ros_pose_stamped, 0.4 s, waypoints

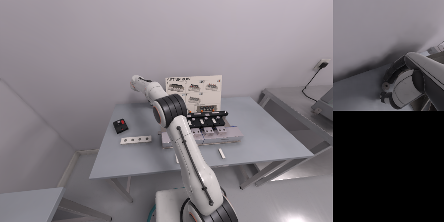R 783 151 849, 0 -3 -100, 55 -83 3, 34, tips 21 38 177, 34 92 178, 9 94 178, -14 57 94, -30 55 85. Base. Head -6 42. Camera 26 148 1457, 74 -8 -67, -10 -99 0
pose: {position: {x: 0.7829, y: 0.1515, z: 0.8489}, orientation: {x: 0.958, y: 0.287, z: -0.003, w: 0.015}}
gripper: {position: 0.0339}
thumb: {thumb_x: 0.0211, thumb_y: 0.0378, thumb_z: 0.1767}
index: {index_x: 0.0338, index_y: 0.0919, index_z: 0.1784}
middle: {middle_x: 0.0091, middle_y: 0.0941, middle_z: 0.1777}
ring: {ring_x: -0.0142, ring_y: 0.0570, ring_z: 0.0937}
little: {little_x: -0.0301, little_y: 0.0553, little_z: 0.0850}
base: {forward: 0.0000, left: 0.0000, turn_left: 0.000}
head: {pan: -0.104, tilt: 0.733}

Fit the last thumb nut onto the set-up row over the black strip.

pose: {position: {x: 0.7830, y: 0.1518, z: 0.8454}, orientation: {x: 0.958, y: 0.287, z: 0.002, w: 0.002}}
gripper: {position: 0.0192}
thumb: {thumb_x: 0.0212, thumb_y: 0.0452, thumb_z: 0.1767}
index: {index_x: 0.0338, index_y: 0.0825, index_z: 0.1784}
middle: {middle_x: 0.0091, middle_y: 0.0864, middle_z: 0.1777}
ring: {ring_x: -0.0144, ring_y: 0.0570, ring_z: 0.0934}
little: {little_x: -0.0291, little_y: 0.0553, little_z: 0.0844}
base: {forward: -0.0002, left: 0.0000, turn_left: 0.000}
